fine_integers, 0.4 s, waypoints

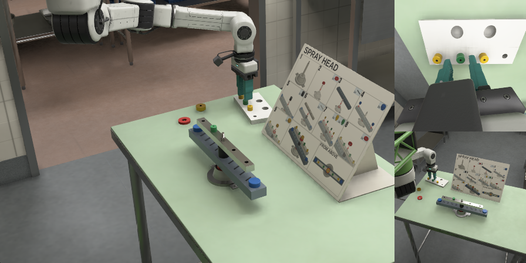R 868 124 54, 0 0 -100, 0 -100 0, 34. Base. Camera -1 -1540 935, 34 81 -47, 91 -41 -6
86829,12443,5362,31415,-71,35,3355,0,0,0

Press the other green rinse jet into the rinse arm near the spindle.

86860,12323,5045,31414,-76,34,3355,7,4,-1
